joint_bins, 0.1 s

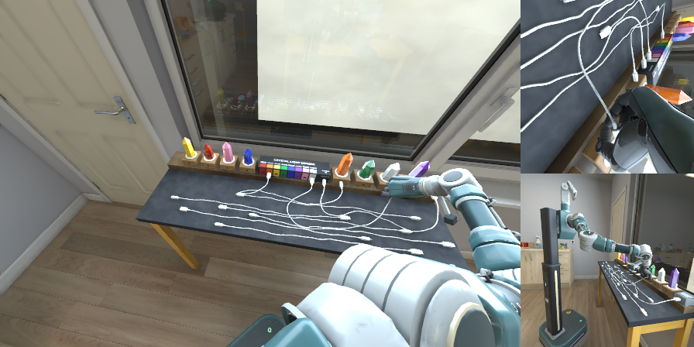R joints -48 48 60 66 99 -63 -131, 179 -736 83, 29 -56 -78, 66 70 -26, 0, tips 20 37 105, 20 53 107, 6 45 67, -10 41 60, -22 40 55. Torso joints 773. Base. Head -35 48. Camera 114 -52 693, 55 -38 -75, -57 -82 0

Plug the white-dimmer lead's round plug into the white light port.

129 120 136 137 120 121 132 21 127 124 130 127 135 128 128 127 130 128 128 129 128 128 130 128 128 128 128 128 128
